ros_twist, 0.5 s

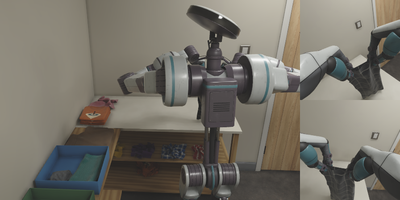R 613 -212 1179, 32 39 -86, 92 -34 19, 0, tips 20 47 154, 30 63 155, 6 60 154. L 645 -111 1178, 9 -25 -96, -92 34 -17, 0, tips 22 -48 154, 30 -66 156, 5 -60 153. Base. Camera -1195 363 1815, 91 -5 -41, -6 -100 0

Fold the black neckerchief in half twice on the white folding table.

right_twist: {linear: {x: 0.000, y: 0.001, z: -0.001}, angular: {x: 0.00, y: 0.00, z: 0.00}}
right_gripper: {position: 0.000}
right_thumb: {thumb_x: 0.000, thumb_y: 0.000, thumb_z: 0.000}
right_index: {index_x: 0.000, index_y: 0.000, index_z: 0.000}
right_middle: {middle_x: 0.000, middle_y: 0.000, middle_z: 0.000}
left_twist: {linear: {x: -0.001, y: -0.001, z: 0.000}, angular: {x: 0.00, y: 0.00, z: 0.00}}
left_gripper: {position: 0.000}
left_thumb: {thumb_x: 0.000, thumb_y: 0.000, thumb_z: 0.000}
left_index: {index_x: 0.000, index_y: 0.000, index_z: 0.000}
left_middle: {middle_x: 0.000, middle_y: 0.000, middle_z: 0.000}
cmd_vel: {linear: {x: -0.001, y: 0.000}, angular: {z: -0.001}}
